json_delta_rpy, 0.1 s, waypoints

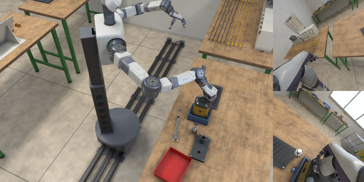R 615 -481 180, 0 1 -100, 81 -59 -1, 12, tips 15 28 124, 15 66 126, 7 44 71, -10 40 64, -22 40 57. L 590 205 298, 0 0 -100, -100 0 0, 96, tips 15 12 123, 21 -106 124, 4 -106 125, -13 -107 122, -28 -104 102. Base. Camera 9 -1438 1372, 9 68 -73, 99 -17 -3

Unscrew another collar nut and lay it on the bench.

{"right": {"position": {"x": 0.5, "y": -0.3, "z": 0.0}, "rotation": {"roll": -0.4, "pitch": 0.3, "yaw": -31.5}, "grip": 0.12, "thumb": {"thumb_x": -0.1, "thumb_y": -0.2, "thumb_z": 0.0}, "index": {"index_x": -0.1, "index_y": -0.3, "index_z": -0.1}, "middle": {"middle_x": 0.0, "middle_y": 0.0, "middle_z": 2.0}, "ring": {"ring_x": 0.0, "ring_y": 0.0, "ring_z": 0.6}, "little": {"little_x": 0.2, "little_y": 0.0, "little_z": 0.2}}, "left": {"position": {"x": 0.5, "y": 0.2, "z": -0.3}}, "base": {"forward": 0.1, "left": 0.1, "turn_left": 0.0}}
